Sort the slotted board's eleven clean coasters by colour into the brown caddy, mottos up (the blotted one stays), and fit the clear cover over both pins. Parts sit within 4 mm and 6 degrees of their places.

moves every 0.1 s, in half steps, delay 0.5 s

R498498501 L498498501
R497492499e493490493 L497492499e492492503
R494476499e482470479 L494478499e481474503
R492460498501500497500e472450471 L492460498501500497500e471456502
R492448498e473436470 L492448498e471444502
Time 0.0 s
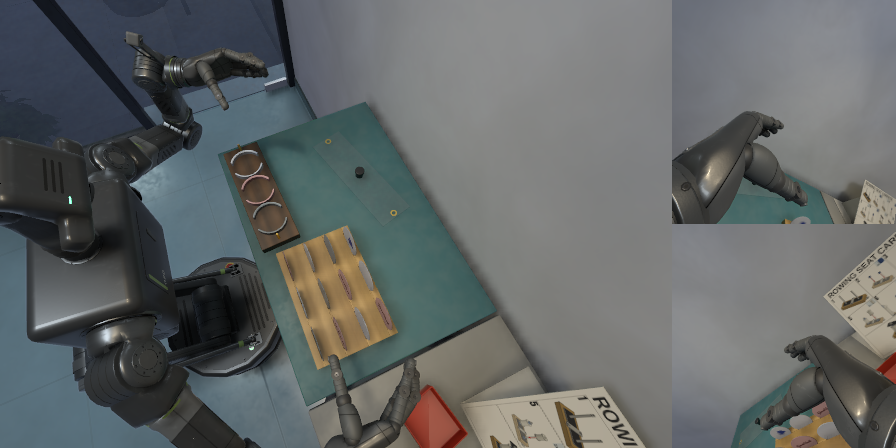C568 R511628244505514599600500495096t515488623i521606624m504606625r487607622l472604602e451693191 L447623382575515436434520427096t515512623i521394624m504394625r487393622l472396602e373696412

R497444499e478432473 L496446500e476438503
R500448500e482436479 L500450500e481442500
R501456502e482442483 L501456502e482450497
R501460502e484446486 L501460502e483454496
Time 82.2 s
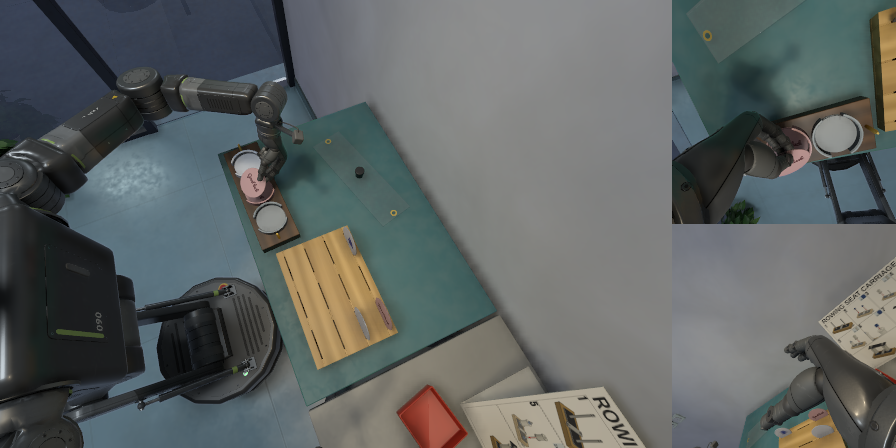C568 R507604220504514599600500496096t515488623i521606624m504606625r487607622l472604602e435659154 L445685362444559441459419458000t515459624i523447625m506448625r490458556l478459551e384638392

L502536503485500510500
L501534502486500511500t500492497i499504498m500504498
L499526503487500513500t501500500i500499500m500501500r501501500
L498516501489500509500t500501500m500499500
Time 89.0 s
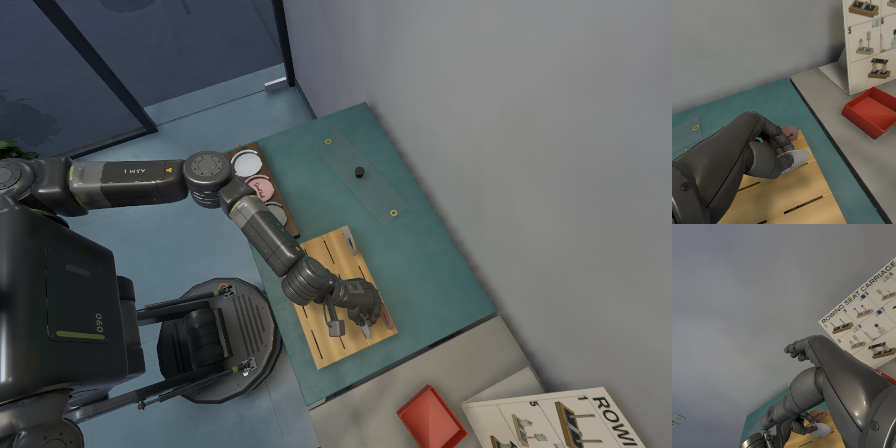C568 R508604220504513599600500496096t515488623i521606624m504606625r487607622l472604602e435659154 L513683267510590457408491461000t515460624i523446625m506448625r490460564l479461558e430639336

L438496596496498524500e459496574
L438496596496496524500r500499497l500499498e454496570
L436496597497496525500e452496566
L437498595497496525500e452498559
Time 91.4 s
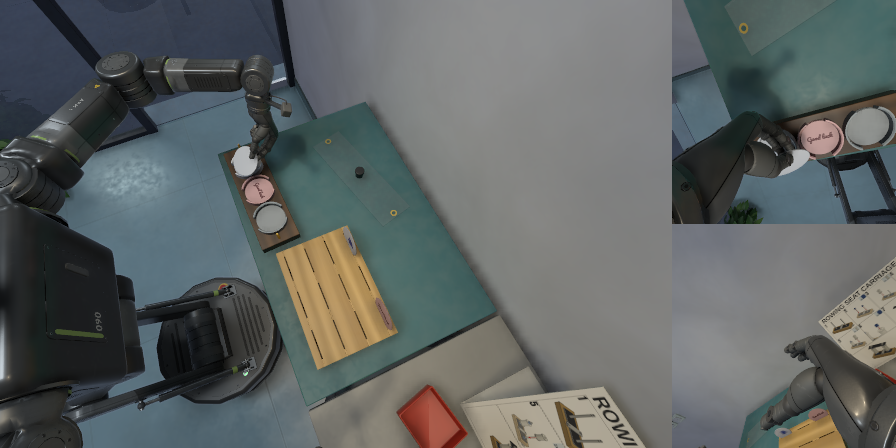C568 R507604221504514599600500496096t515488623i521606624m504606625r487607622l472604602e435659154 L436683382446559440460419457000t515459624i524446625m506448625r490457556l478458551e374631396

hold
hold
hold
L501498497
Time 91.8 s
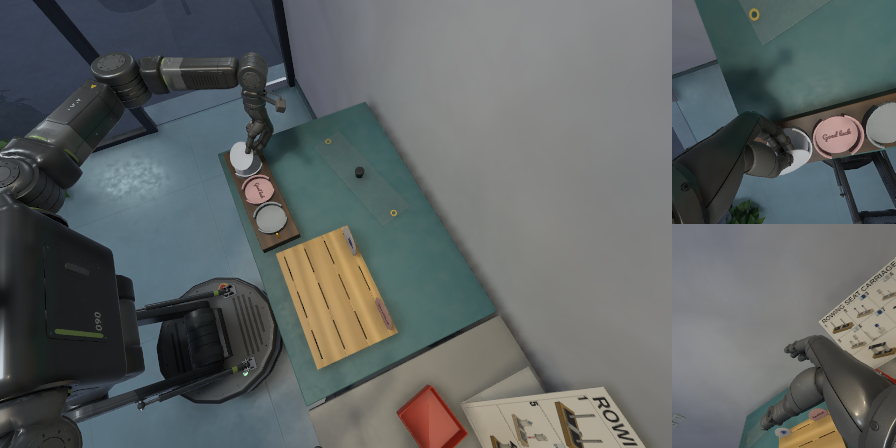C568 R507604221504514599600500496096t515488623i521606624m504606625r487607622l472604602e435659154 L434685385446559440460419457000t515459624i524446625m506448625r490457556l478458551e372632397

hold
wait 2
L499512503496498505500
L500524504492498510500
L500534504489498512500
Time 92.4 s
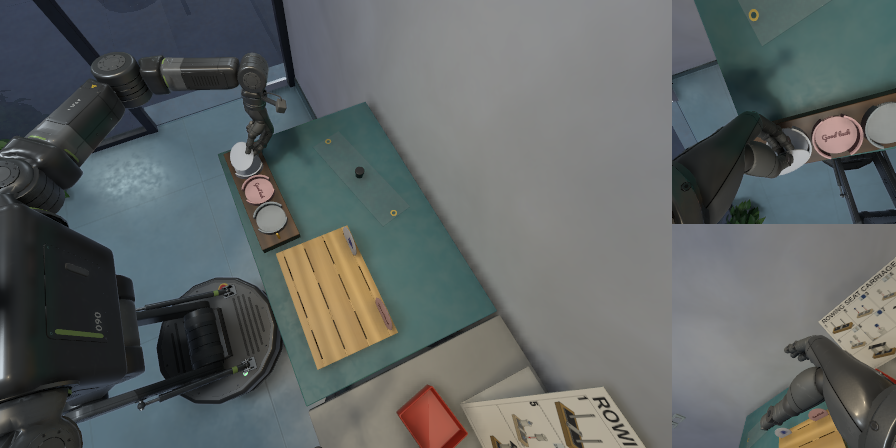C568 R507604221504514599600500496096t515488623i521606624m504606625r487607622l472604602e435659154 L434685385446559441460419457000t515459624i524446625m506448625r490457556l478458551e372632396

L502534503486498511500t500489496i499506498m500506497
L501530502484500512500t500496499i499502499m500502499e534512486
L500522500486500511500t500501500i500499500m500499500
L498510501493500507500t500501500i500498500
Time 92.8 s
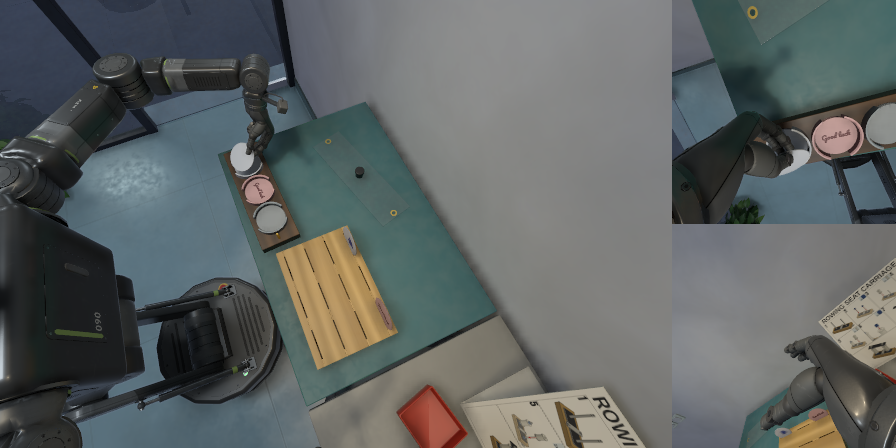C568 R507604220504514599600500496096t515488623i521606624m504606625r487607622l472604602e435659154 L434688385444555438463417459000t515459624i524446625m506448625r490457556l478458551e374633396

L497502499t500502500i500498500m500498500
Lt500502500i500498500m500498500
Lt500506500i500494500m500492500r500501501l500501501
Li500495500r500502504l500500503
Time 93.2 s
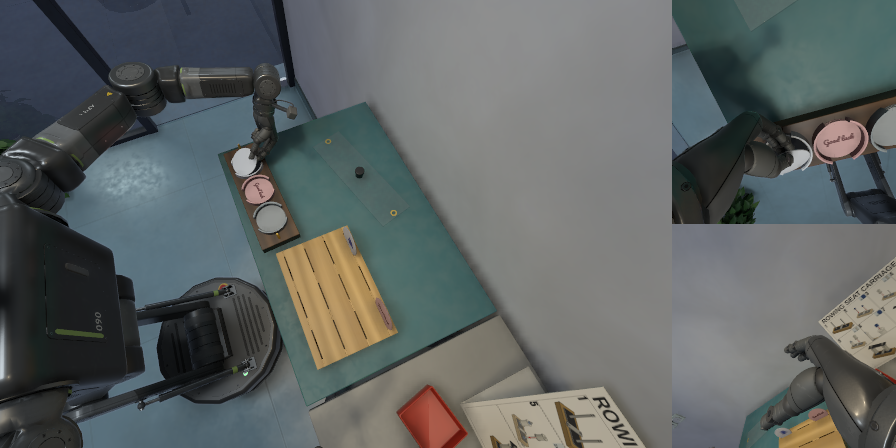C568 R507604221504514599600500496096t515488623i521606624m504606625r487607622l472604602e435659154 L435694385440543433471410468000t515460624i524446625m506447626r490457556l478458551e381637393

Lr500501504l500501504
Lr500501507l501502506
L499500503502500499500m500495501r500501505
L502500503512500490500m500495501r500501505l500501502
